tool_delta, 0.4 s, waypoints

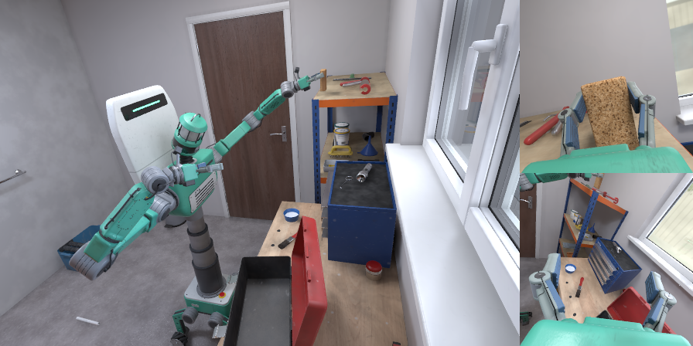R -216 406 952, 78 12 61, 62 -24 -74, 116. L 321 218 1628, 90 -34 -29, -30 2 -95, 60. Base. Camera 950, -5 43 90, 99 11 0

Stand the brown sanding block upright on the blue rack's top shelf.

R501499499500500500500 L461501504500500500491 B500500500
